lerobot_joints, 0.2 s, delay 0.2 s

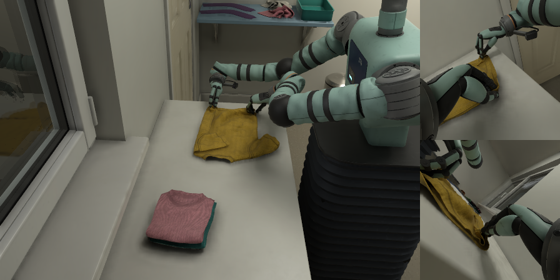R joints 40 30 5 47 145 -116 -62, 537 -245 829, 13 70 -70, 2 71 71, 0, tips 11 40 104, 19 37 104, 2 40 106. L joints 77 -9 -87 81 50 -102 155, 372 -237 817, 11 -33 -94, -99 -9 -9, 4, tips 13 -32 104, 18 -48 105, 4 -49 104. Torso joints 231. Base. Camera 451 1002 1542, 7 -81 -58, -100 -9 1
{"right_j1.pos": 40.2, "right_j2.pos": 29.7, "right_j3.pos": 5.3, "right_j4.pos": 46.9, "right_j5.pos": 144.9, "right_j6.pos": -116.5, "right_j7.pos": -62.2, "right_grip.pos": 0, "right_thumb_x.pos": 10.6, "right_thumb_y.pos": 40.1, "right_thumb_z.pos": 104.3, "right_index_x.pos": 18.5, "right_index_y.pos": 37.3, "right_index_z.pos": 103.7, "right_middle_x.pos": 1.6, "right_middle_y.pos": 40.2, "right_middle_z.pos": 106.1, "left_j1.pos": 76.9, "left_j2.pos": -8.5, "left_j3.pos": -86.9, "left_j4.pos": 80.8, "left_j5.pos": 49.6, "left_j6.pos": -101.9, "left_j7.pos": 155.2, "left_grip.pos": 5, "left_thumb_x.pos": 12.8, "left_thumb_y.pos": -31.5, "left_thumb_z.pos": 103.9, "left_index_x.pos": 18.2, "left_index_y.pos": -48.2, "left_index_z.pos": 105.1, "left_middle_x.pos": 3.5, "left_middle_y.pos": -48.6, "left_middle_z.pos": 104.5, "t1.pos": 230.9, "forward.pos": 0.0, "left.pos": 0.0, "turn_left.pos": 0.0}

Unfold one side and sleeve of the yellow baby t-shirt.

{"right_j1.pos": 40.3, "right_j2.pos": 29.7, "right_j3.pos": 5.3, "right_j4.pos": 46.9, "right_j5.pos": 144.9, "right_j6.pos": -116.5, "right_j7.pos": -62.2, "right_grip.pos": 0, "right_thumb_x.pos": 14.6, "right_thumb_y.pos": 57.1, "right_thumb_z.pos": 97.9, "right_index_x.pos": 15.8, "right_index_y.pos": 28.0, "right_index_z.pos": 98.8, "right_middle_x.pos": 4.1, "right_middle_y.pos": 32.8, "right_middle_z.pos": 101.9, "left_j1.pos": 76.7, "left_j2.pos": -8.5, "left_j3.pos": -86.8, "left_j4.pos": 81.1, "left_j5.pos": 49.7, "left_j6.pos": -102.2, "left_j7.pos": 155.4, "left_grip.pos": 23, "left_thumb_x.pos": 12.9, "left_thumb_y.pos": -24.6, "left_thumb_z.pos": 104.5, "left_index_x.pos": 17.6, "left_index_y.pos": -54.2, "left_index_z.pos": 105.3, "left_middle_x.pos": 3.5, "left_middle_y.pos": -57.2, "left_middle_z.pos": 105.0, "t1.pos": 230.8, "forward.pos": 0.0, "left.pos": -0.1, "turn_left.pos": 0.0}
